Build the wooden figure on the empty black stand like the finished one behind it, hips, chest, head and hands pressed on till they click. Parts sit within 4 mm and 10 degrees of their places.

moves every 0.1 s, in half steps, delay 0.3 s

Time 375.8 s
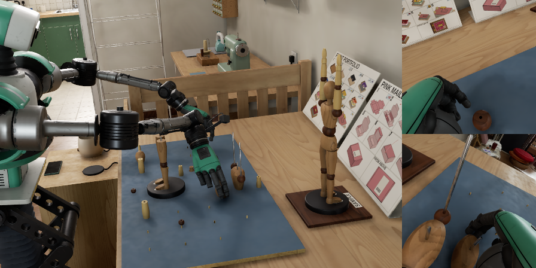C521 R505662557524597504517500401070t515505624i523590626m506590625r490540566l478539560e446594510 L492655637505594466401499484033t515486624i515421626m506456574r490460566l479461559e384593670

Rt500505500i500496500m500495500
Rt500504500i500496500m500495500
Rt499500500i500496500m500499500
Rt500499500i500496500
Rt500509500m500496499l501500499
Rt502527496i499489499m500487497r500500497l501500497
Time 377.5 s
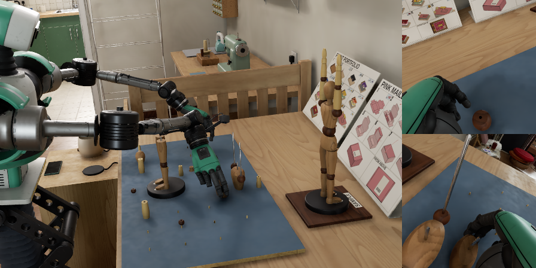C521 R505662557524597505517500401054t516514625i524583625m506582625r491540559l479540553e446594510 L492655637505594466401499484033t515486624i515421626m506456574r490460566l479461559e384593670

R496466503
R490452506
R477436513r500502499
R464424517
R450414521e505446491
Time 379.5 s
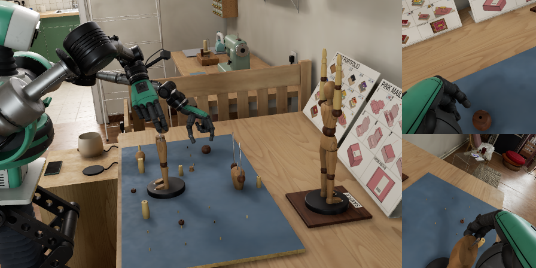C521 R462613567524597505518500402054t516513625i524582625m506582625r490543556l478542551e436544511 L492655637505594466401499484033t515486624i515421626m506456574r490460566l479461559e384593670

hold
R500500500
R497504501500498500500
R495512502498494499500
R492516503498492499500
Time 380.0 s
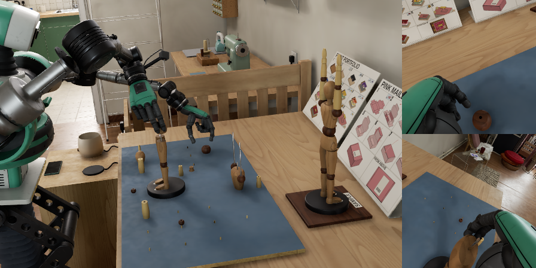C521 R462613567523597504518500402054t516513625i524582625m506582625r490543556l478542551e435543511 L492655637505594466401499484033t515486624i515421626m506456574r490460566l479461559e384593670

R495516502
R497514501
R500512500
R500510500
R500510500t503546484i497475495m501477494
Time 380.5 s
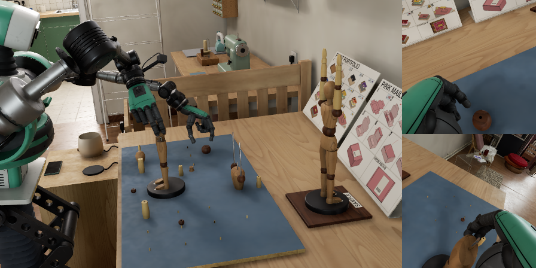C521 R461616568524597505522499402054t516513625i524582625m506582625r490543556l478542551e436544511 L492655637505594466401499484033t515486624i515421626m506456574r490460566l479461559e384593670

R498508499t501525496i498487499m501488498
Rt501500500i500499500m499500500
Rt500499500i500501500m499501500
Rt500499500i500502500m499501500
Rt499499500i500502500m500502500
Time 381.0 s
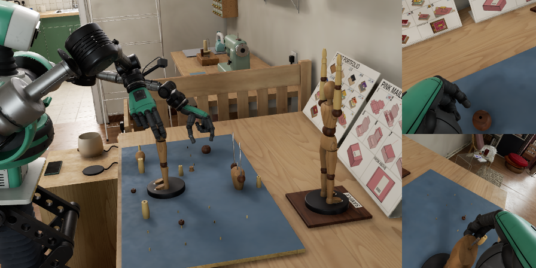C521 R461618568524597505521499402054t516513625i524583625m506582625r490543556l478542551e436545512 L492655637505594466401499484033t515486624i515421626m506456574r490460566l479461559e384593670

Rt500498500i500502500m500503500
Rt500490499i500508500m501509500r500498504l500500502
Rt500490499i500510500m501510500l500499503
Rt499493500i499507500m501506500r500498507l501498506
Rt499499500i499501500m500501500r500500504l500499503
Ri499497500m500498500r500500503
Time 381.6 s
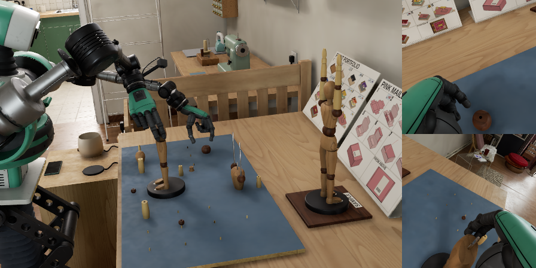C521 R461618568524597505522499402069t516505624i525589626m506589625r490542557l478541552e436545512 L492655637505594466401499484033t515486624i515421626m506456574r490460566l479461559e384593670

Rt500502500m500498500r500500502l500500502
Ri500498500
Rr500500502
Rr500500502l500500502
R500498500
R498488499r500499501
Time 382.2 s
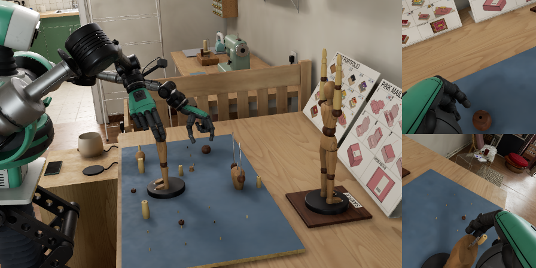C521 R461618568524597505522499402074t515502624i524591626m506591625r490541564l478540558e436545512 L492655637505594466401499484033t515486624i515421626m506456574r490460566l479461559e384593670

R496474500r500499501
R492462498l501499501
R492458498500498500500
R495468497499492502500
R496482498499486502500
R499492497499476502500
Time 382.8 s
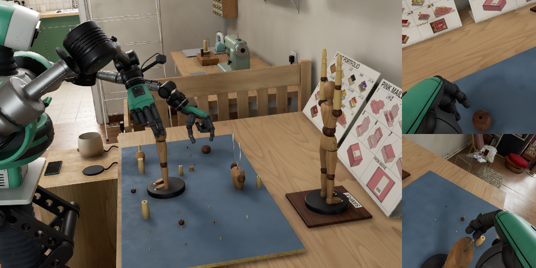C521 R460613567524597505522499402074t515503624i524591626m506591625r490540566l479539559e435542510 L492655637505594466401499484033t515486624i515421626m506456574r490460566l479461559e384593670

R499494497499466502500
R502492496500460504500
R501492494498460504500t500504500i500498500m500497500
R503494495497460505500t500506500i500492500m500495500
R503496495497458505500i500490500m500495500
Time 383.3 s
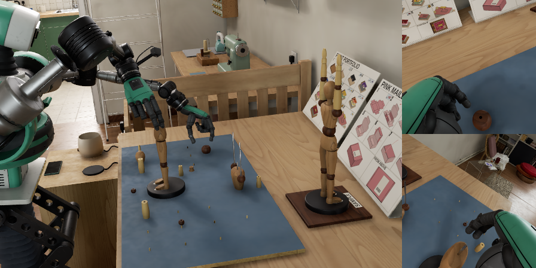C521 R460609567521597508540499409074t515503624i524591626m506591625r490540566l479539560e435540505 L492655637505594466401499484033t515486624i515421626m506456574r490460566l479461559e384593670

R503498495497458505500t500505500i500496500m500495500
R503498495496458503500t500505500i500497500m500495500
R502500496495458504500t500501500m500499500
R502500496495460504500t500509500i500494500m500496500r500500499l500500499
R502500496494460503500t500502500i500499500m500498500r499500500l500501500
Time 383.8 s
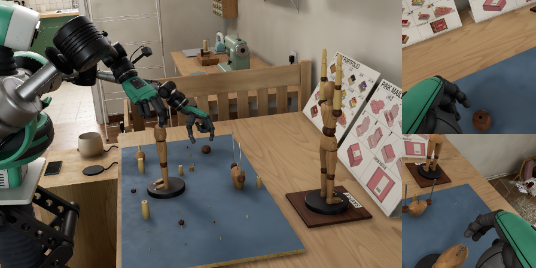C521 R460608566512598512570500429060t515509624i524583626m506585625r490540566l479539560e435539495 L492655637505594466401499484033t515486624i515421626m506456574r490460566l479461559e384593670

R502500496494460503500t500509499i500497499m500495499r500500499l500500499e497500467
R501502498494458503500t500498500i500502500m500499500r500500501l500500501
R501502498494458503500
R499502497492460503500
R499502497493460501500m500501500
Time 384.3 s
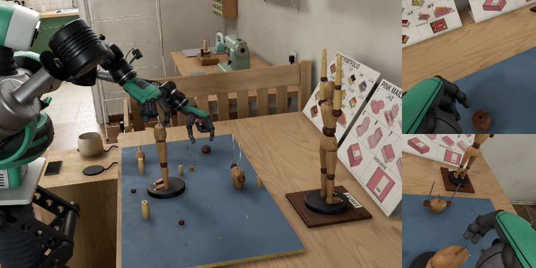C521 R460608565505599511591500458048t515516624i524579625m506580625r490540566l479539559e435540486 L492655637505594466401499484033t515486624i515421626m506456574r490460566l479461559e384593670

R498504499493460501500t500499500r500500499
R500504500491460500500l500500499
R501506498491462500500
R501506498493468501500
R499504497497478501500
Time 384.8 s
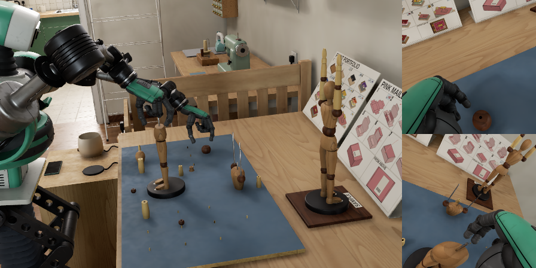C521 R460609565500600505600500493053t515513624i524581626m506581625r490540566l479539560e435542479 L492655637505594466401499484033t515486624i515421626m506456574r490460566l479461559e384593670

R499502497498486499500
R501500498
R500500500500498500500
hold
hold
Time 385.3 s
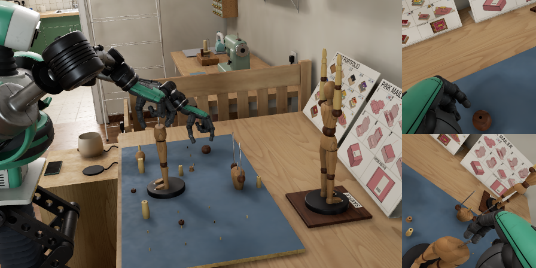C521 R460610564500600500599500515053t515513624i524581626m506581625r490540566l478539559e435544475 L492655637505594466401499484033t515486624i515421626m506456574r490460566l479461559e384593670

hold
R503504506
R509512514
R511526517e508502523
R510536515t500503500i500497500m500497500
R506532510t500505500i500498500m500498500
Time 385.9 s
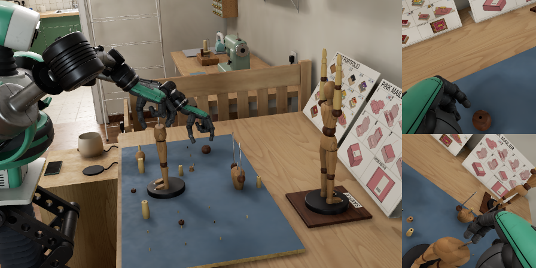C521 R461611565500600500599500515053t515513624i524581626m506581625r490540566l478539559e436545477 L492655637505594466401499484033t515486624i515421626m506456574r490460566l479461559e384593670

R501524503t501518498i499491499m500492499r500501498l501500499
Rt500501500i500499500m500499500r500500501l501500500
R498504499t501513498i500492499m500492499r500500499l500500499
Rt500493501i501502501m500501501r500500501l500500501
Rt500497500i500495500m500496500
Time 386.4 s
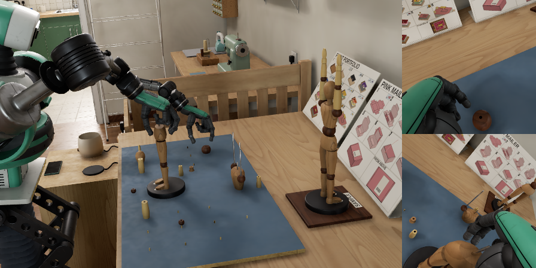C521 R462618567500600500599500515038t515523624i523575625m506576625r490540565l479539559e438546480 L492655637505594466401499484033t515486624i515421626m506456574r490460566l479461559e384592670

Ri500496500m500496500
Rt500499500i500494500m500495500
Ri500495500m500495500
Ri500495500m500496500
Rt500504500i500497500m500499500
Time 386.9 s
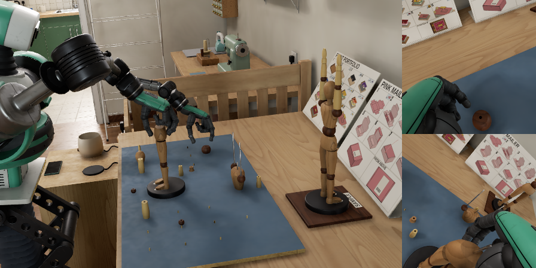C521 R462618567500600500599500515037t515519624i524570625m506571625r490540566l479539560e438546480 L492655637505594466401499484033t515486624i515421626m506456574r490460566l479461559e384592670

Rt501518497i499492498m500493498r500500498l500500498
Rt503533490i498484495m499486494r500500497
Rt504542483i497478492m499480491l501500497
Rr500500497l501501497
Rt504542482i497475491m500477490r500500497
Rl501500498
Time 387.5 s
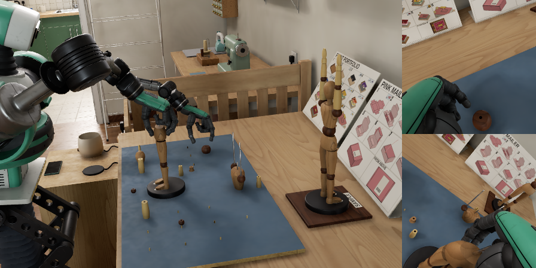C521 R462618567500600500599500515030t515523624i524568626m506569625r490540564l479539558e438546480 L492655637505594466401499484033t515486624i515421626m506456574r490460566l479461559e384592670

Rm499477490r500500497l500500498
Rl500500498
hold
R498502499t505542481r500501498l500501498
R498508499
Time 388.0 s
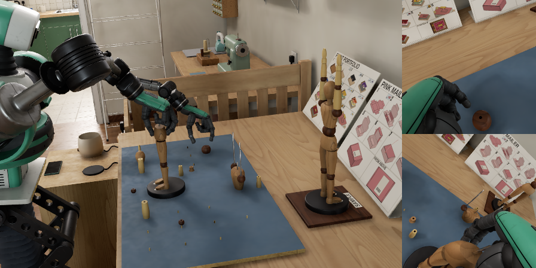C521 R463618567500600500599500514029t515523624i525567626m507568625r490540560l479540554e438546480 L492655637505594466401499484033t515486624i515421626m506456574r490460566l479461559e384592670

R498516499
R498522499r499501499l500501499
R498526499499500502500
R498528499
Rm499478491r500501499
hold
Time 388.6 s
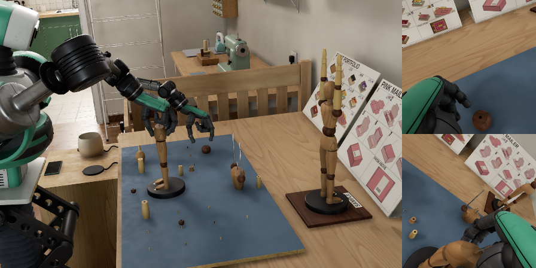C521 R463619568501600501599499515029t515523624i525567626m507568625r490541557l478541552e438547480 L491655637505594466401500484033t515486624i515421626m506456574r490460566l479461559e384592670

R499524497
R498516499
R498508499
R498508499
R498508499
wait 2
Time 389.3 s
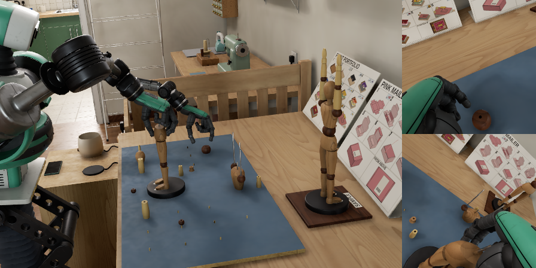C521 R463619567500600501599500514029t515523624i525567626m507568625r490542556l478542551e438547480 L492655637505594466401499484033t515486624i515421626m506456574r490460566l479461559e384593670

hold
Rt504536486i496480493m498481492r500501499l500500499
R498506499t503528491i497484495m498485495l500501499
R498502499t502520495i497488497m499489497
R498496499t501514497i498491498m500492498
R498494499t501511498i499493498m500493498
R498492499t501509498i499493498m500494498
R498492499t501508499i499494499m500495499l500499500
Rt500507499i499495499r500500501l501499501
